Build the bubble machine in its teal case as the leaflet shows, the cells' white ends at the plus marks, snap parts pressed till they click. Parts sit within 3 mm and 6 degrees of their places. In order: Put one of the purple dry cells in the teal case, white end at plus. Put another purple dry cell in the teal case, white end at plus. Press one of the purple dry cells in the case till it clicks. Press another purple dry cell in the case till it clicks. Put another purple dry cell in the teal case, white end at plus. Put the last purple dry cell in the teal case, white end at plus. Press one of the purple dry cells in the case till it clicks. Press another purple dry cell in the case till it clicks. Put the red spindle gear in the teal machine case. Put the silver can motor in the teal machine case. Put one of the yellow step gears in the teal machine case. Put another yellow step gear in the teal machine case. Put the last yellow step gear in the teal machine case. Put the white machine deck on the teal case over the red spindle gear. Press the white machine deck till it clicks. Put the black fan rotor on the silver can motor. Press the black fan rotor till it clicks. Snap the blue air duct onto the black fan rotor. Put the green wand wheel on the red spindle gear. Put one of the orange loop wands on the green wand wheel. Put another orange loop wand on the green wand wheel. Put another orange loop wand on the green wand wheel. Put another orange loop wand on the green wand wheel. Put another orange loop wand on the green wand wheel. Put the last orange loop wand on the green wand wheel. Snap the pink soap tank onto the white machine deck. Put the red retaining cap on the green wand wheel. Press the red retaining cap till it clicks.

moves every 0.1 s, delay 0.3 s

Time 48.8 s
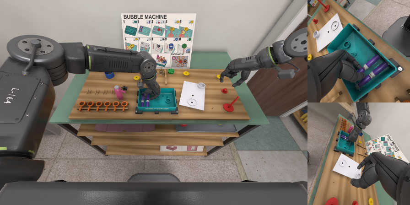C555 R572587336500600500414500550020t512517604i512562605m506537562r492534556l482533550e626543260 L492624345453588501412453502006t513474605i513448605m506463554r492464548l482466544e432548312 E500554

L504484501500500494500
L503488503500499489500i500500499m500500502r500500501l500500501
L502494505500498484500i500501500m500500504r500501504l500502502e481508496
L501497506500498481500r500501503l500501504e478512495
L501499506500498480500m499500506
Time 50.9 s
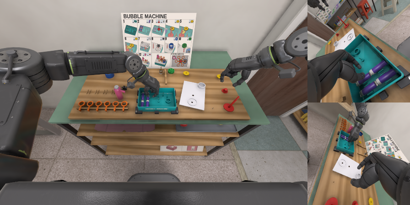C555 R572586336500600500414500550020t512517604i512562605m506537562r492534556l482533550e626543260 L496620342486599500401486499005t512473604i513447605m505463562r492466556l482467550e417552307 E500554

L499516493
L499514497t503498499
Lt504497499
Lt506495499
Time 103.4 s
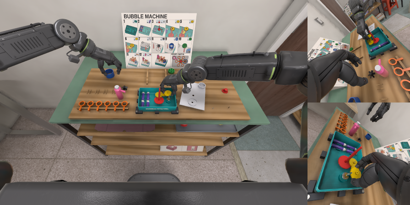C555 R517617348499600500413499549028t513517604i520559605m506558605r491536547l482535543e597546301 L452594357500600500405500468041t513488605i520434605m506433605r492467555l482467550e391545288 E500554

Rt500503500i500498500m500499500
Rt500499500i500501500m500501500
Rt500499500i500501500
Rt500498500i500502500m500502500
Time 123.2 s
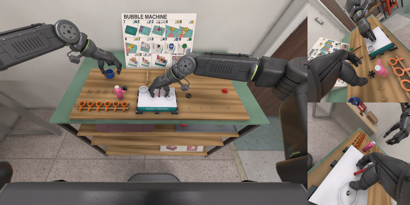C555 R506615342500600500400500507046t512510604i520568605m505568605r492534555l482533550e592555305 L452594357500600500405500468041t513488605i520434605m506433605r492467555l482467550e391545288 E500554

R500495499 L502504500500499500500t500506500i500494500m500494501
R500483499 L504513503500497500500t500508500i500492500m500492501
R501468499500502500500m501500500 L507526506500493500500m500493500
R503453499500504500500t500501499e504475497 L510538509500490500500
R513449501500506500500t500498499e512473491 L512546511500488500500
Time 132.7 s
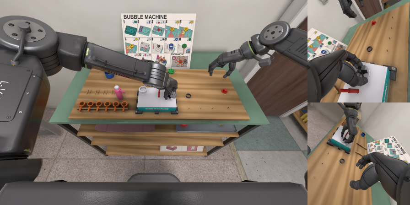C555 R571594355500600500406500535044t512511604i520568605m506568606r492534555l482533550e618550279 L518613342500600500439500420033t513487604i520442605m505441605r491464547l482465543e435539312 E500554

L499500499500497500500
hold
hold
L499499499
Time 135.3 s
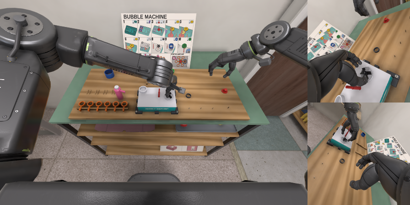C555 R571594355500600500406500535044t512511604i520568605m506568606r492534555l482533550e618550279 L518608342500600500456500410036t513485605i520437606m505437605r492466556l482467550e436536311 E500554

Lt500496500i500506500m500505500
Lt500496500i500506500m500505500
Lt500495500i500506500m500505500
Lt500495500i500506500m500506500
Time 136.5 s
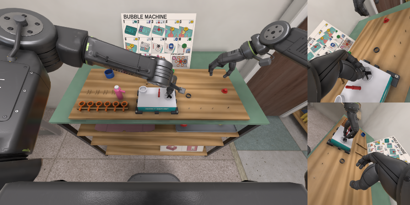C555 R571594355500600500406500535044t512511604i520568605m506568606r492534555l482533550e618550279 L518608342500600500456500410000t513469605i520458606m505457606r492466556l482467550e436536311 E500554

L499509499t501490496i498505498m500505497r500500498l500500499
L499512499t501488495i498506498m499506497l500500498
L499512498t501495498i499502499m500502499r500500497l501500498
L499512498t501493498i499506498m500504500l500500498
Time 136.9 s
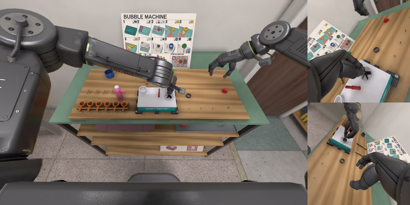C555 R571594355500600500406500535044t512511604i520568605m506568606r492534555l482533550e618550280 L518609342500600500456500410000t513465604i520459605m505459604r492466555l482467550e436537311 E500554

L499510499r500500498l500500498
L499505500m500503500r500499498
L499501499r500499499e500496499
R499500500 L498500499e500496499
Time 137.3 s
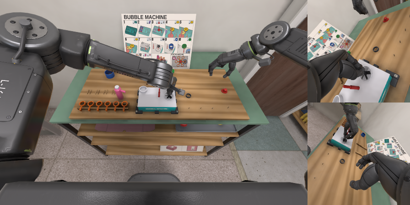C555 R571594356500600500406500535044t512511604i520568605m506568606r492534555l482533550e618550281 L518610343500600501456501410000t512466604i520461605m505462603r492466552l482467547e437538313 E500554

Lr500500501l500500501
Lt501495498i499500500m500499500
Lt501494498
Lt501492497i498502499m499501499r500500501
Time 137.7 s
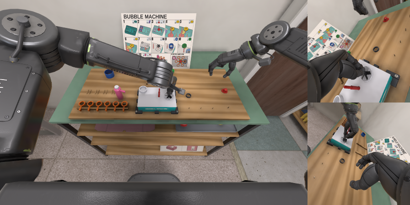C555 R571594356500600500406500535044t512511604i520568605m506568606r492534555l482533550e617550280 L517609342500600500456500410000t513466604i520461604m505461604r492465552l482467546e437536311 E500554

Lt501488496i498505498m499504498r499500500
L498495500t501493498i499501499m500499500r499500500
L495486502t500511502i503485503m501483504r500500501l500500501
L486475507t500532502i502468502m501470503r500500502l501501502
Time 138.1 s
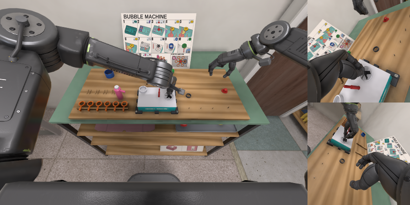C555 R571594355500600500406500535044t512511604i520568605m506568606r492534555l482533550e618549280 L517609342500600500456500410000t513465604i520459605m505460604r492466553l482467547e437536311 E500554

L473467514500499500500t500538500i501468500m500464500
L461463520500498500500i499477498m499474498r500500502l500500501
L453463525i498486498l500500501e462481484
L449468529500498500500m500495499
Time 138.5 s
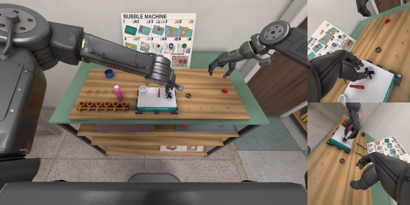C555 R571594355500600500406500535044t512511604i520568605m506568606r492534555l482533550e617549279 L514603344500600500456500410045t513490606i522432608m506432607r491466554l482468549e432533310 E500554

L445477531500498500500
L443489533500497500500
L441501533
L441511533500497500500e470514489
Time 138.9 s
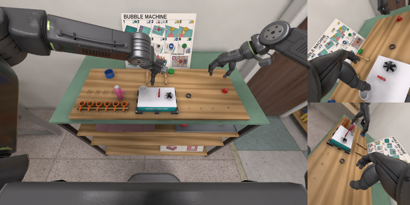C555 R571594355500600500406500535044t512511604i520568605m506568606r492534555l482533550e618550280 L498592353500600500458500409071t513503604i520418606m505418605r491466555l482468550e420528304 E500554

L441518532e475516491
L442520532501497500500e478517492
L442522532e482518494
L443523532501498500500
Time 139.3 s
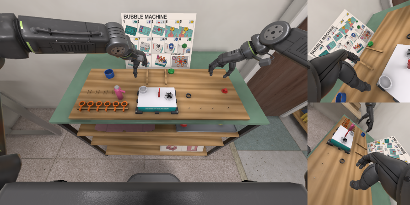C555 R571594355500600500406500535044t512511604i520568605m506568606r492534555l482533550e618550279 L479594364501600499460500408072t513503604i520418606m505418605r491466555l482468550e409532300 E500554

L443524532501498501500
L444525532500497501500
L444525531
L445526530501497500500
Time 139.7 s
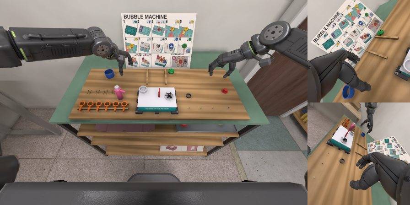C555 R571594355500600500406500535044t512511604i520568605m506568606r492534555l482533550e618550279 L460602375501600500462500407072t513503604i520418606m505418605r491466555l482468550e403538298 E500554

L446526529
L453523525501498500500
L464518520
L477512512
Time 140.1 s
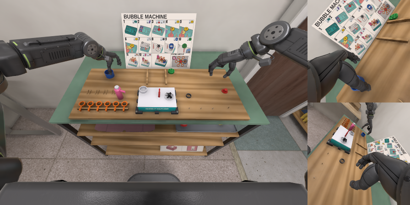C555 R571594355500600500406500535044t512511604i520568605m506568606r492534555l482533550e618550279 L442611385500600499465500406072t513503604i520418606m505418605r491466555l482468550e402547298 E500554

L489506506501499500500
hold
hold
hold
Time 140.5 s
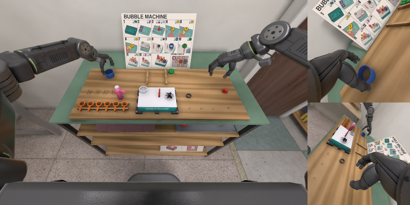C555 R571594355500600500406500535044t512511604i520568605m506568606r492534555l482533550e618550279 L432616390501600499466500406072t513503604i520418606m505418605r491466555l482468550e403553299 E500554

hold
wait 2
L500507498t500493500i500503499m500505500
L500514498e505506504
L500518498t500494500i500504500m500505500
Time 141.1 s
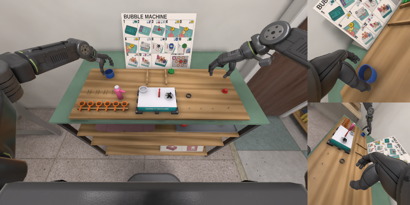C555 R571594355500600500406500535044t512511604i520568605m506568606r492534555l482533550e618550279 L432616391501600500466500406072t513503604i520418606m505418605r491466555l482468550e403553299 E500554

L500516499t500494500i500506500m500505500
L501511499t500494500i500506500m500505500
Lt500494500i500505500m500505500
Lt500495500i500505500m500505500
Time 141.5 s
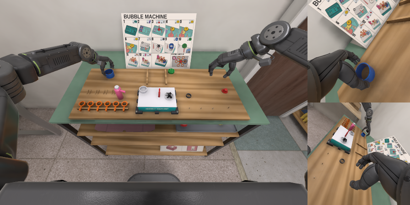C555 R571594355500600500406500535044t512511604i520568605m506568606r492534555l482533550e618550279 L432621391501600500466500406059t513495604i520424605m505424605r491466555l482468550e404555300 E500554

Lt500495500i500506500m500505500
Lt499500500i500505500m500501500
Lt500492500i500503500m500503500
Lt502475496i499510499m500510498r500500498l500499498
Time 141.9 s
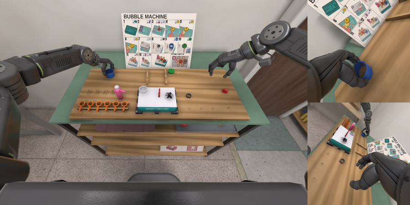C555 R571594355500600500406500535044t512511604i520568605m506568606r492534555l482533550e618549279 L432622391501600500466500406048t513490604i520430605m505430605r491466555l482468550e404556300 E500554

Lt504461488i498517497m499518495l501500498
Lt504459485i498520496m499520494r500500498l501500498
Lt504459484i498523495m500522493r500500498l501500498
Lr500500498
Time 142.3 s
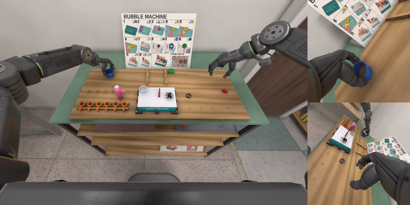C555 R571594355500600500406500535044t512511604i520568605m506568606r492534555l482533550e618550279 L432622391501600500466500406045t513488605i520431605m505430605r491466554l482467549e404556300 E500554

Lm500523493r500500498l500500498
Lr500500498l500500498
L500498498
L503491496500501500500r500500498l500499498
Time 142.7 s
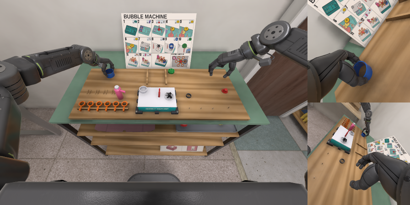C555 R571594355500600500406500535044t512511604i520568605m506568606r492534555l482533550e618550279 L432622391501600500466500406044t513487605i520431605m505430605r492466551l482467546e404556300 E500554

L509483493500502500500
L523479485500507500500r500499498
L537479477500511500500
L549479469500515500500e497482498
L556479465500517500500e500482500
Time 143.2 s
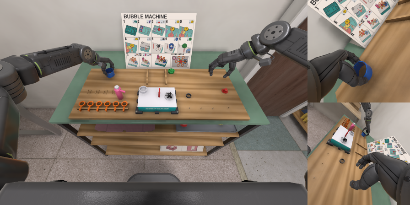C555 R571594355500600500406500535044t512511604i520568605m506568606r492534555l482533550e618550279 L433620390501600500466500406044t513487605i520431605m505430605r492466549l482466544e404555300 E500554

L559478463500518500500r500499499l500499499e502482500
L560478463499518500500e506485503
L560478463499518500500e509487505
L561477463499518500500e513486507
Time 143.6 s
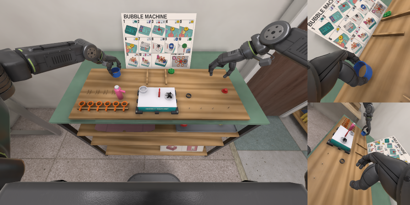C555 R571594355500600500406500535044t512511604i520568605m506568606r492534555l482533550e618549279 L450613381500600501450501413044t513487605i520431605m505430605r492465548l482466544e402547298 E500554

L561477463499519500500e515488508
L561478462499519500500e518487509
L560477463500519499500
L560478462500518499500
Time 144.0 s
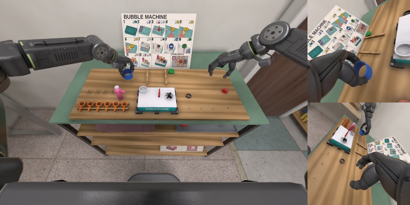C555 R571594355500600500406500535044t512511604i520568605m506568606r492534555l482533550e618550279 L470606370500600500434500425044t513487605i520431605m505430605r492464547l482465543e405542300 E500554

L560477463500518499500
L560478463500518500500e531489513
L560483463499518500500e534493514
L559491463499518500500e537496514
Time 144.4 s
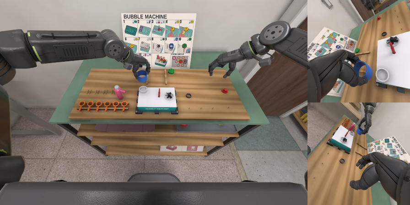C555 R571594355500600500406500535044t512511604i520568605m506568606r492534555l482533550e618550279 L490598358500600500420500440044t513487605i520431605m505430605r492464547l482465543e412538303 E500554

L550510469500518499500e533508514
L538528476500517499500
L523535485500513499500
L510532492500510499500
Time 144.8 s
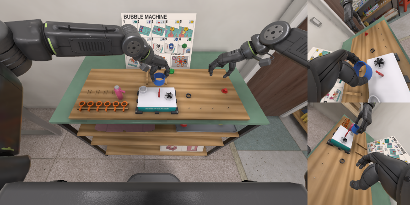C555 R571594355500600500406500535044t512511604i520568605m506568606r492534555l482533550e618550279 L510593347499600500409499458044t513487605i520431605m505430605r492464547l482465543e423536308 E500554

L503521496
hold
hold
hold
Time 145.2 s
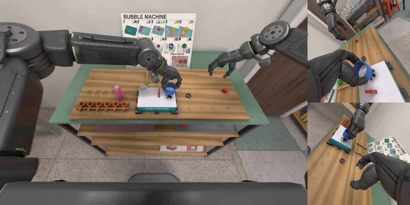C555 R571594355500600500406500535044t512511604i520568605m506568606r492534555l482533550e618550279 L518604342500600500404500472044t513487605i520431605m505431605r492464547l482465543e427544310 E500554

hold
hold
hold
hold
hold
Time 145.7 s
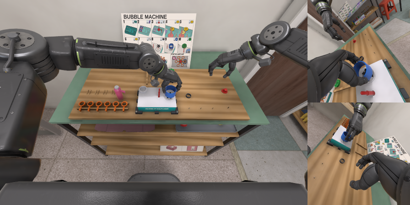C555 R571594355500600500406500535044t512511604i520568605m506568606r492534555l482533550e618550279 L518606342500600500404500473044t513487605i520431605m505431605r492464547l482465543e427544311 E500554

hold
L497501498499500500500
L496503497
L496504497
L497505498499500501500
L498505499
L499506499
hold
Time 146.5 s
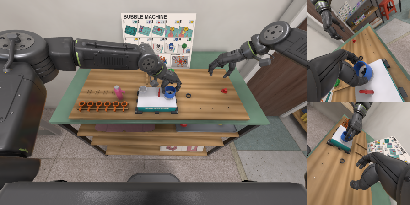C555 R571594355500600500406500535044t512511604i520568605m506568606r492534555l482533550e618550279 L517607341500600499404500473044t513487605i520431605m505431605r492464547l482465543e427545311 E500554

hold
hold
hold
L499506499
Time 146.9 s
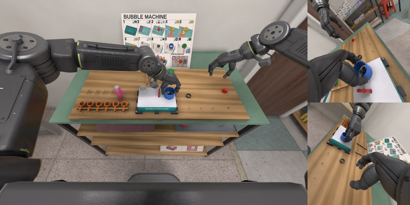C555 R571594355500600500406500535044t512511604i520568605m506568606r492534555l482533550e618550279 L517608341499600498404499473044t513487605i520431605m505431605r492464547l482465543e427546311 E500554

L499512499t503460484
L499516499
L499515499e502508501
L499513499i498522496m500521494e503505501
hold
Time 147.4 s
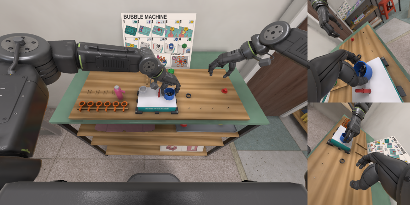C555 R571594355500600500406500535044t512511604i520568605m506568606r492534555l482533550e618550280 L517611341499600498404499473044t513487605i520431605m505431605r492464547l482465543e427547311 E500554

L498511499
L498510499
L498505499
L498500499
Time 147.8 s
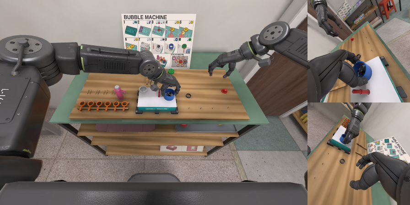C555 R571594356500600500406500535044t512511604i520568605m506568606r492534555l482533550e618550281 L517612342500600499404500473044t512488604i520432605m505431604r492464547l482465543e428548312 E500554

L498500499
hold
hold
R492502505500503500500t500497500i500502500m499502499 L498500499t503468490i499516497m500516496
